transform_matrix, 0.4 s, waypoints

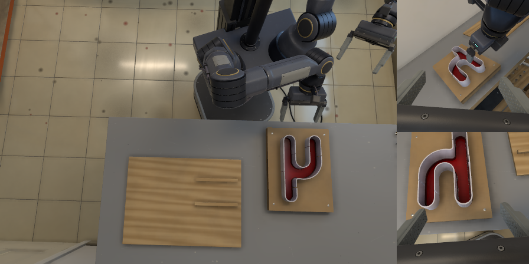R 380 3 191, 55 -19 -81, -33 -94 0, 110. L 283 199 316, 62 -67 -41, -78 -47 -42, 110. Base. Camera 503 -416 1181, -18 6 -98, 31 95 0
right matrix: 0.766 -0.335 0.548 0.380 -0.275 -0.942 -0.192 0.003 0.581 -0.004 -0.814 0.191; gripper: 0.110
left matrix: -0.088 -0.781 0.618 0.283 -0.578 -0.465 -0.670 0.199 0.811 -0.417 -0.410 0.316; gripper: 0.110
base: 0.000 0.000 0.000

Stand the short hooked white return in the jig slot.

done
